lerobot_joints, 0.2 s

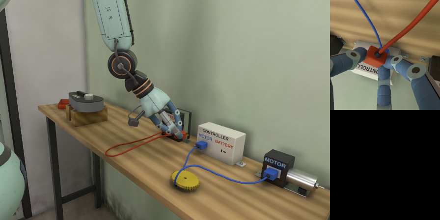R joints 15 28 132 33 -27 -100, 445 -198 97, 48 -41 -78, 64 77 -1, 14, tips 0 -35 146, 5 1 147, -5 1 148. Torso joints 286. Base. Camera -72 -582 335, 74 62 -26, 65 -76 5
{"j1.pos": 15.3, "j2.pos": 27.6, "j3.pos": 132.2, "j4.pos": 32.9, "j5.pos": -26.6, "j6.pos": -99.7, "grip.pos": 10, "thumb_x.pos": 0.0, "thumb_y.pos": -35.4, "thumb_z.pos": 146.0, "index_x.pos": 5.0, "index_y.pos": 0.9, "index_z.pos": 147.2, "middle_x.pos": -5.0, "middle_y.pos": 1.1, "middle_z.pos": 147.7, "t1.pos": 286.1, "forward.pos": 0.0, "left.pos": 0.0, "turn_left.pos": 0.0}

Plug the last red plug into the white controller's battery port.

{"j1.pos": 23.8, "j2.pos": 29.0, "j3.pos": 129.7, "j4.pos": 6.6, "j5.pos": -24.2, "j6.pos": -89.0, "grip.pos": 20, "thumb_x.pos": 0.0, "thumb_y.pos": -17.4, "thumb_z.pos": 140.0, "index_x.pos": -21.1, "index_y.pos": -11.9, "index_z.pos": 127.2, "middle_x.pos": 21.7, "middle_y.pos": -12.8, "middle_z.pos": 126.6, "t1.pos": 286.1, "forward.pos": 0.1, "left.pos": 0.0, "turn_left.pos": 0.0}
